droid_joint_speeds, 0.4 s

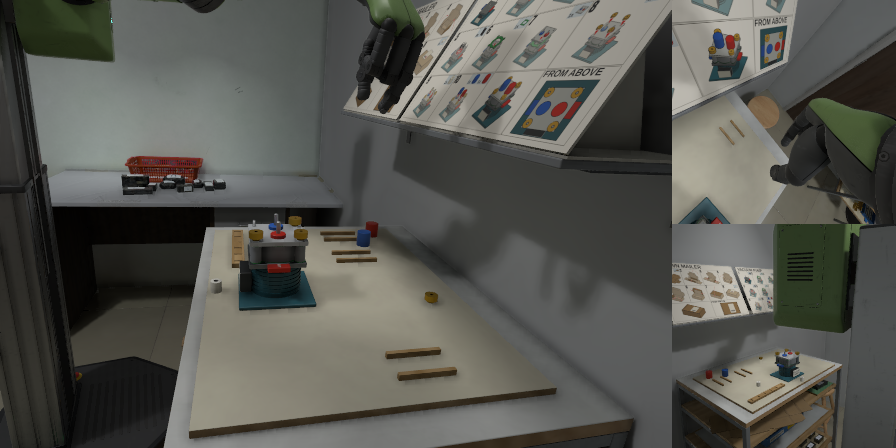R joints 69 55 30 -91 32, 440 -718 1195, -12 23 -96, 7 -97 -24, 19, tips 15 23 124, 15 71 126, 6 43 74, -10 40 66. Torso joints 852. Base. Camera 172 -1184 1193, 42 86 -30, 91 -42 7

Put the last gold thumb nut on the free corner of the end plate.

[-0.02, 0.00, -0.01, 0.01, 0.01, 0.81, 0.000, 0.000, 0.000, 0.000, 0.000, 0.000, 0.000, 0.000, 0.000, 0.000, 0.000, 0.000, -0.099, 0.000, 0.000, 0.000]
